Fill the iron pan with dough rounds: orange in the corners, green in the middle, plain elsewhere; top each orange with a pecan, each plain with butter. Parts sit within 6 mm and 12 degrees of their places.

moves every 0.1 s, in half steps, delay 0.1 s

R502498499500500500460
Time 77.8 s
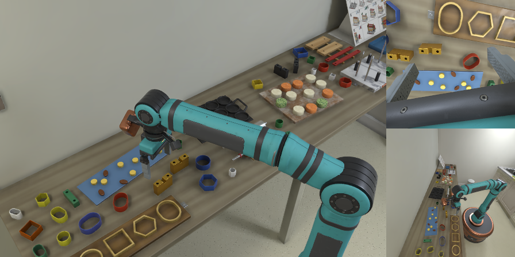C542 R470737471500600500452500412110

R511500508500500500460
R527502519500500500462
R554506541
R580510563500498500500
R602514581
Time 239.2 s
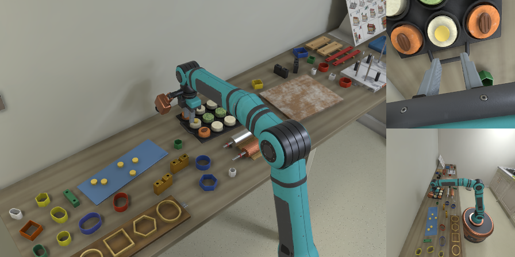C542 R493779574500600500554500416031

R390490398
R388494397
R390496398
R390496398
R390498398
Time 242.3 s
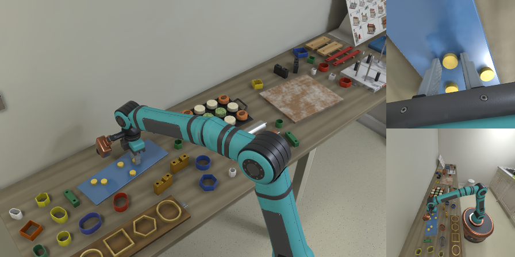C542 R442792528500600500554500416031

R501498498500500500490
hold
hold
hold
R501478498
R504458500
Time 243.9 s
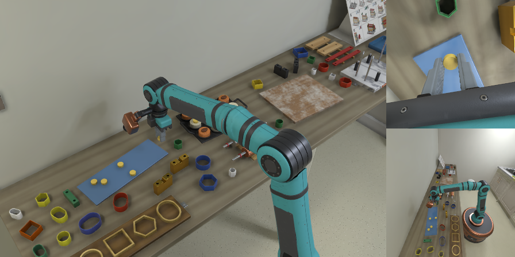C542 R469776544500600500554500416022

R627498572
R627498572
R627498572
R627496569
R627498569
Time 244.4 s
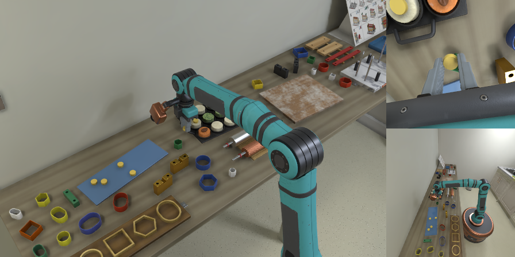C542 R494776558500600500554500416022

R627500569
R622510569
R614522563
R587534549
R559540531
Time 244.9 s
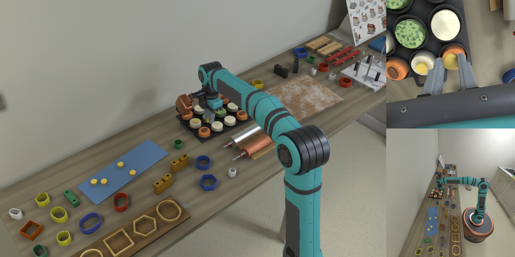C542 R518778572499600500554500416022

R531530515
hold
hold
hold
hold
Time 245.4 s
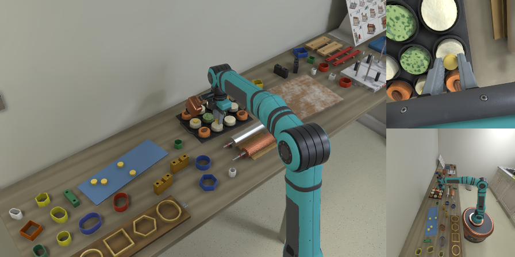C542 R525783577500600500554500416022

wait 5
R499508497
R499518497
R499522497
R499518497
R499510497
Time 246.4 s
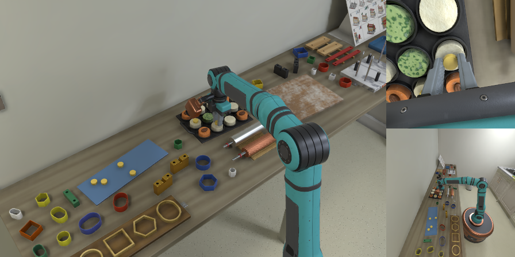C542 R525786577500600500554500416022

R499506497500500500509
hold
hold
hold
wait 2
R500476496
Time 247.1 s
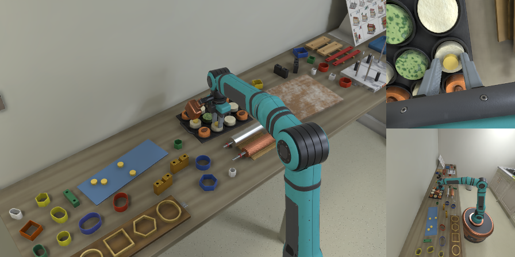C542 R525787577500600500554500416031

R494456491
R468440472
R438438448
R409452427
R393466412
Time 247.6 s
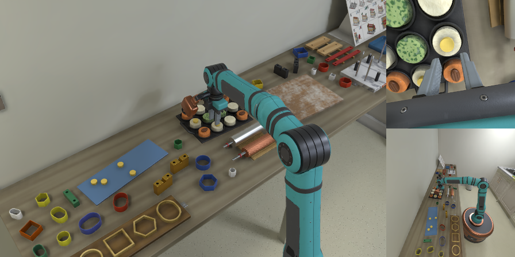C542 R517779571500600500554500416031

R384480406
R381490404
R380494403
R380496403
R380496403
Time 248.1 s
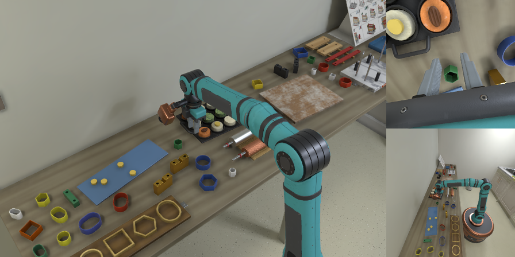C542 R494776553501600500554500416031

R380498403
R380498403
R381498401
R381498401
R380498403
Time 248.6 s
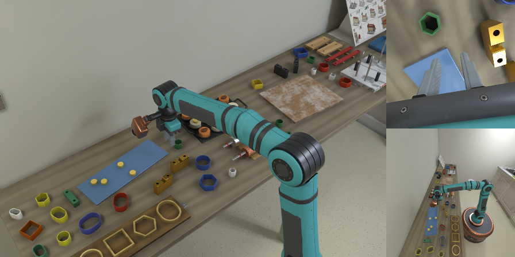C542 R473777536501600500554500416031

R380500403
R380506403
R385520406
R392534413
R417546434
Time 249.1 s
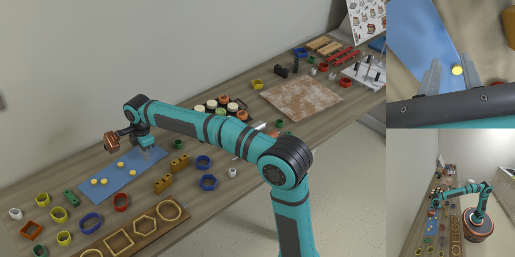C542 R450778517501600500554500416031

R446548455
R475536476
R490520489
hold
hold
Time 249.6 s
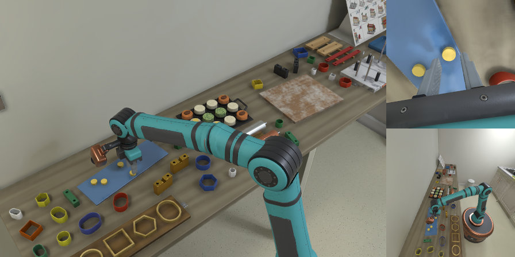C542 R441786510500600500554500416031

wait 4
R502498501
hold
hold
R503514502
R502530504
R502538504
R501532503
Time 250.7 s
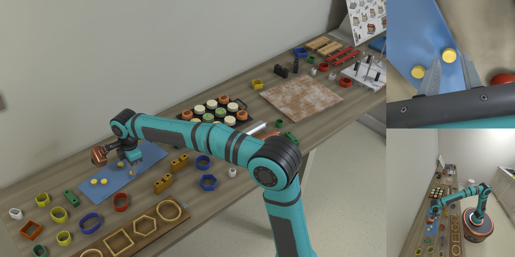C542 R441788511500600500554500416031

R502518501
R503508499
hold
R501500498500500500490
R501498498
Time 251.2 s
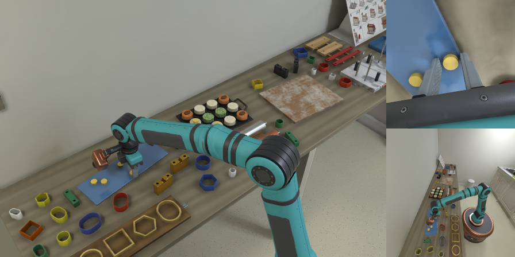C542 R441792511500600500554500416031

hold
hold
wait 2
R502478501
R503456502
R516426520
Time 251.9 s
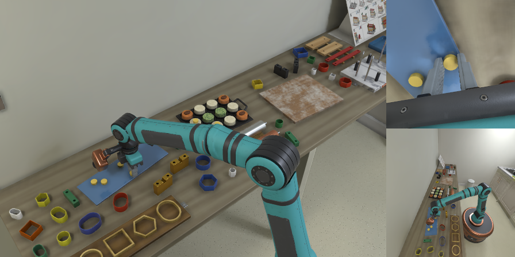C542 R441791511500600500554500416022

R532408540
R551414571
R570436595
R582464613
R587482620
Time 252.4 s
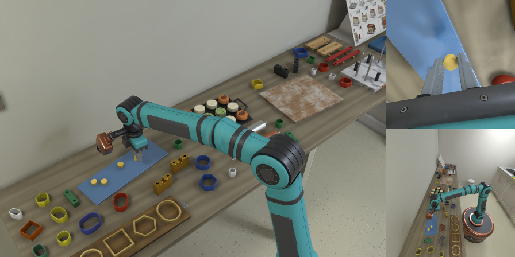C542 R449777522500600500554500416022

R587492623
R589496624
R589498624
R589496624
R590498622
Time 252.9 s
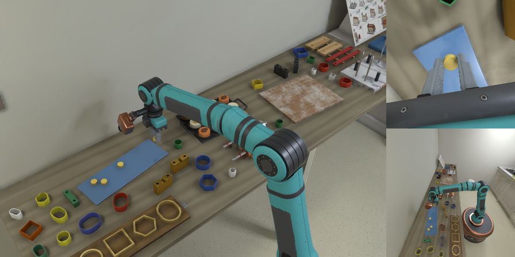C542 R465776547500600499554500416022

R589498624
R590496622
R589498624
R589498624
R590498622
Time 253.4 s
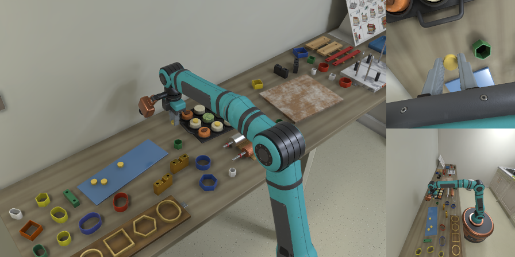C542 R483776571500600499554500416022

R590498622
R589500621
R585510619
R581522611
R564536586
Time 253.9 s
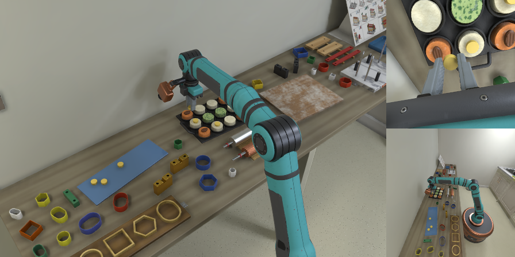C542 R498776593500600499554500416022

R544540557
R522532528
hold
hold
hold
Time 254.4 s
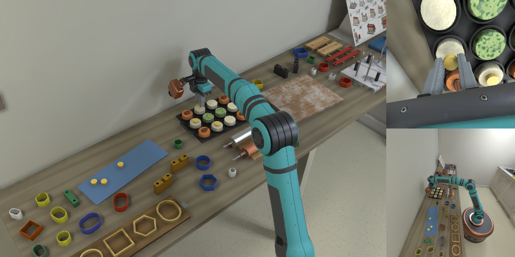C542 R507783605500600500554499416022

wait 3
R500496496
hold
hold
R500506496
R500516496
R500522496
R500518496
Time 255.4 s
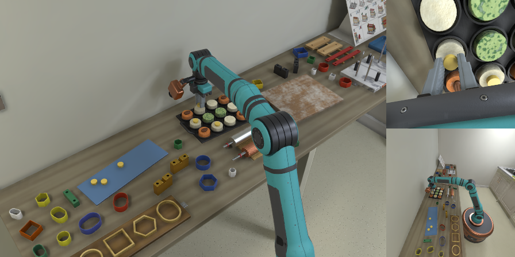C542 R507785605500600500554500416022

R501510498
R501504498502500501509
hold
hold
hold
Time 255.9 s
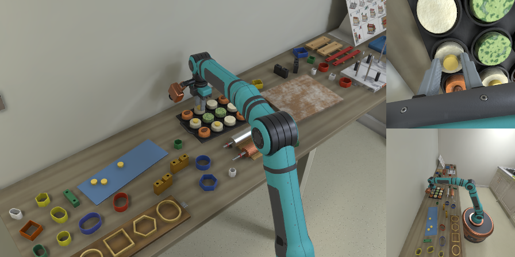C542 R507787605500600500554500416031

hold
hold
R499478497
R494458491
R473442468
R447438442
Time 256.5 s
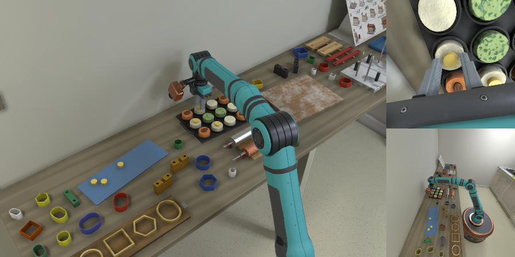C542 R506784605500600500554500416031

R424450415
R409464401
R402478394
R399488391
R398494389
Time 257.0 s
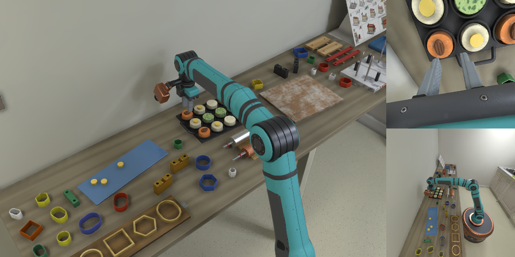C542 R491777588500600501554500416031

R398496389
R398496389
R397496390
R398496389
R397498390
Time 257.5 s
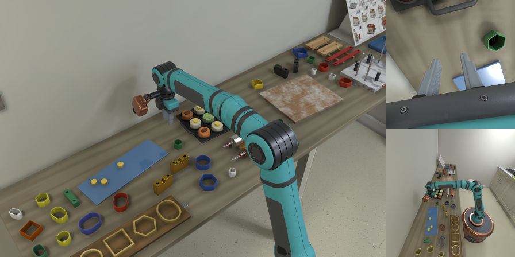C542 R469777565500600501554500416031

R398496389
R398496389
R398498389
R397498387
R397502390
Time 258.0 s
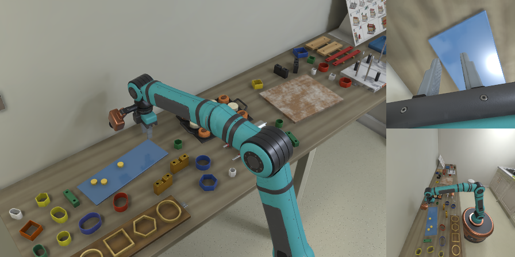C542 R449777544500600501554500416031

R397508390
R404524395
R412538404
R434550426
R457552453
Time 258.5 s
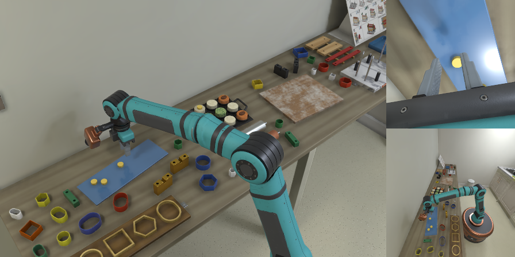C542 R431781526500600501554500416031

R480538475
hold
hold
hold
hold
hold
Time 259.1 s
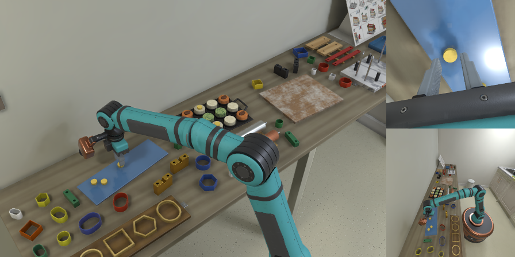C542 R427787522500600500554500416031

hold
R502498501
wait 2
R502512501
R503524499
R503532499
R501526498
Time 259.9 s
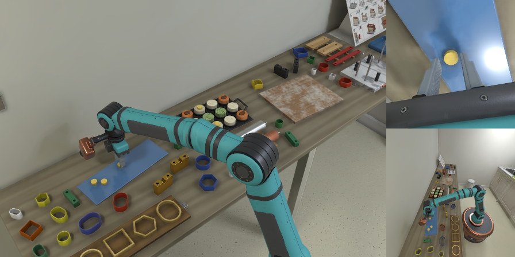C542 R428790522500600500554500416031

R501516498
hold
hold
R501498498500500500490
hold
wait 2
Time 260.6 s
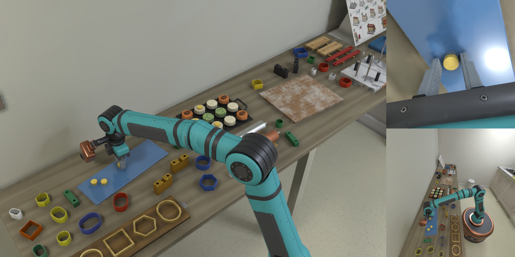C542 R428792522500600500554500416031

hold
hold
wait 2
R503476499
R506454502
R524424511
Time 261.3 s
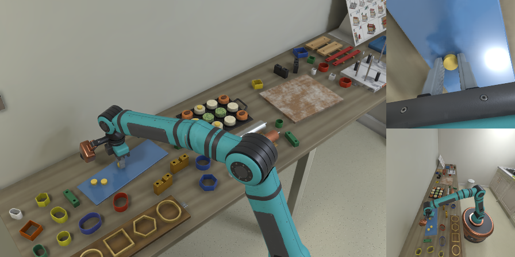C542 R428792522500600500554500416022

R549408524
R579416544
R605438558
R625464569
R631484573
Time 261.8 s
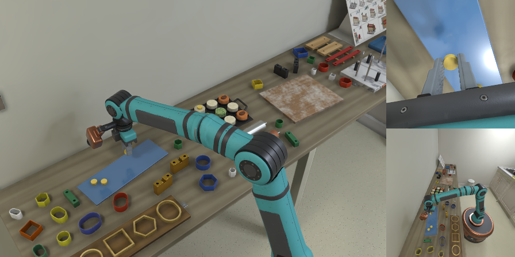C542 R440777529500600500554500416022

R635492575
R635496575
R635496575
R636496573
R636498573
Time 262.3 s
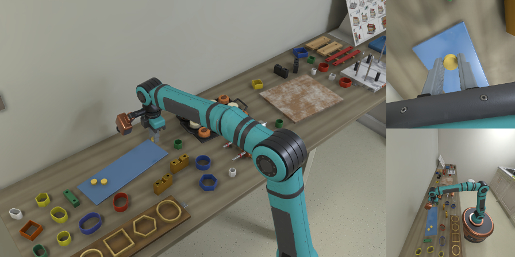C542 R466776544499600500554500416022

R638498574
R638498574
R635498575
R635496575
R636496573
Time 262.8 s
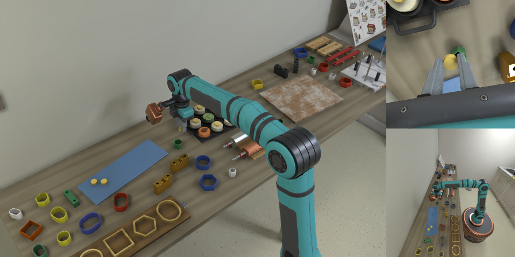C542 R492776559499600500554500416022

R636496573
R636498573
R636498573
R635502575
R632510573
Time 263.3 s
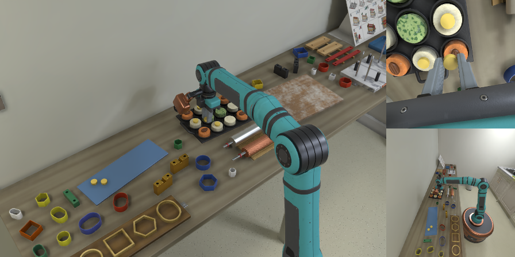C542 R518776574499600500554500416022

R623522567
R597534553
R566540535
R534532517
R516518505
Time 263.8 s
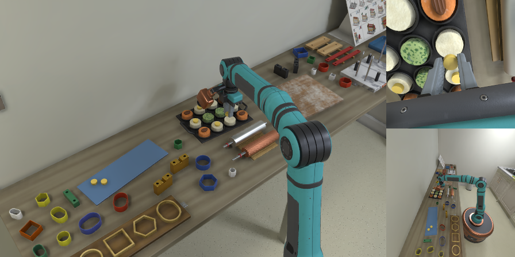C542 R538782585500600500554500416022

hold
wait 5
R500496496
hold
hold
R499508497
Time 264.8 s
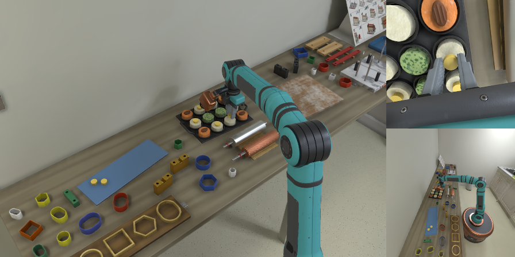C542 R540783586500600500554500416022

R501518498
R501522498
R501518498
hold
R499504497500500500509
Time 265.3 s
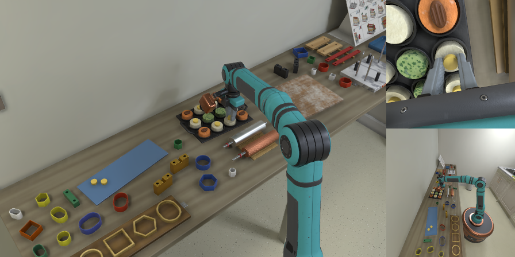C542 R539787586500600500554500416022

hold
hold
hold
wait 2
R499478497
R494458494
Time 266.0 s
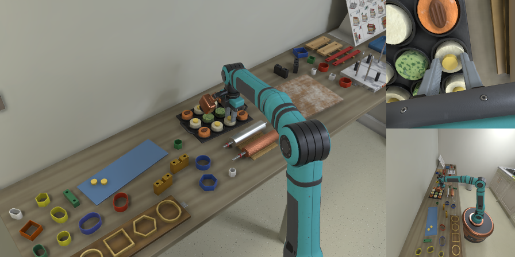C542 R539787586500600500554500416031

R469442475
R438438453
R407450433
R389464421
R381480416
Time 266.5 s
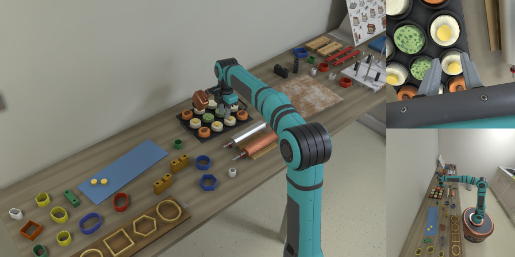C542 R527777578500600500554500416031

R377490413
R379492412
R379494412
R377496410
R376498412
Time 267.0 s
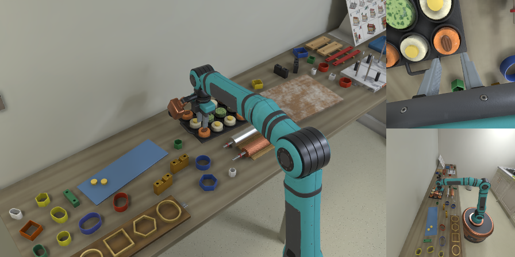C542 R506776563501600500554500416031

R376498412
R376498412
R376496412
R376496412
R376496412
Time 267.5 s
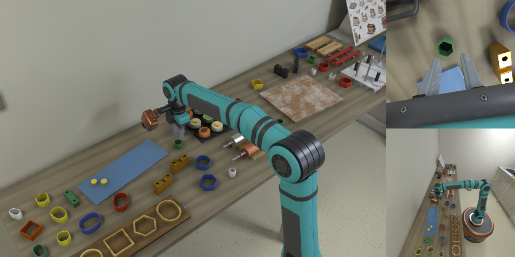C542 R481776546501600500554500416031

R376498412
R377498410
R377498410
R377496410
R376496412
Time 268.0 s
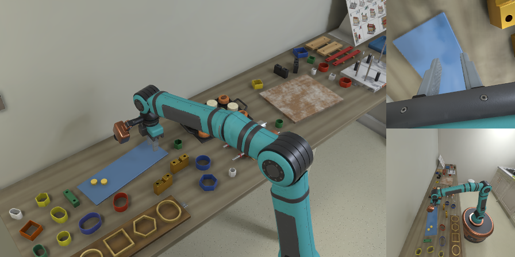C542 R455776528501600500554500416031

R376498412
R376500412
R377502413
R379510414
R384524418
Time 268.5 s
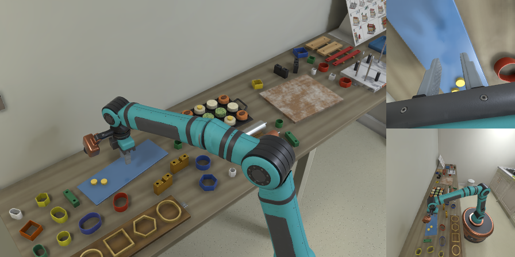C542 R430777511501600500554500416031

R394540424
R418550442
R449552462
R477538480
hold
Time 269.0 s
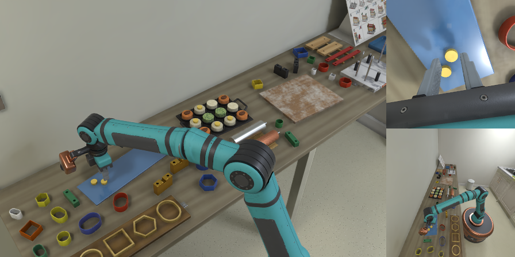C542 R415785500501600500554500416031

R499506497
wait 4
R502498501
R503498502
hold
hold
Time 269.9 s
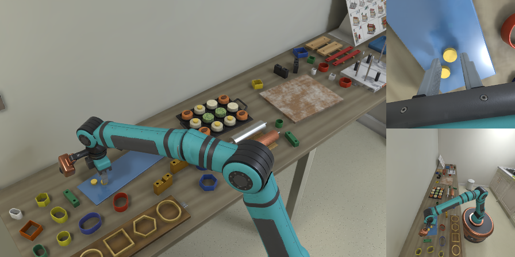C542 R415787500500600500554500416031

hold
hold
R500510500
R501524498
R503530499
R503526499
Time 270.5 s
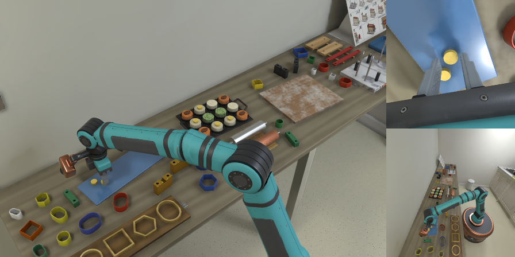C542 R415790500500600500554500416031

R503516499
hold
hold
R500498500500500500490
hold
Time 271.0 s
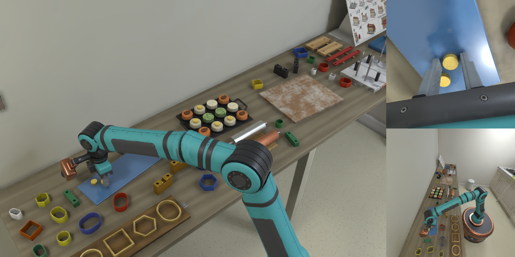C542 R415792500500600500554500416031

hold
hold
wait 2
R503476499
R506452502
R521422519
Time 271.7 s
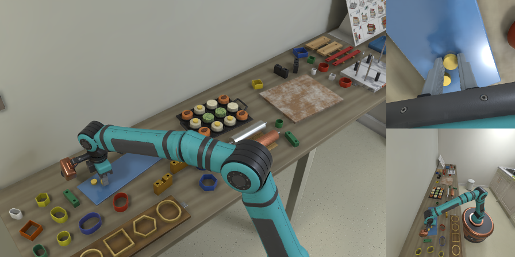C542 R415791500500600500554500416022

R540408541
R565418569
R586440591
R601466606
R606482612
